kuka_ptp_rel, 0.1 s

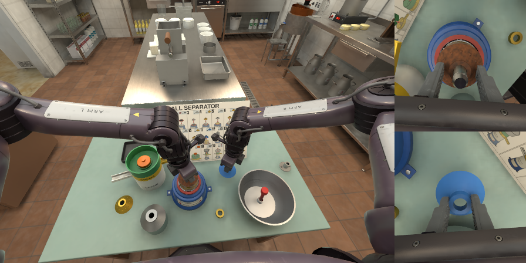R joints 97 35 -125 100 -58 0 101, 460 -176 94, 1 0 -100, 79 -61 0, 30. L joints 98 22 -108 113 -64 -4 119, 401 4 179, 8 -15 -98, -87 -49 0, 46. Torso joints 749. Base. Camera 134 -8 718, 66 -6 -75, -9 -100 0

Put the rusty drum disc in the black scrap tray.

R: GRIP(0.0)
L: GRIP(5.7)
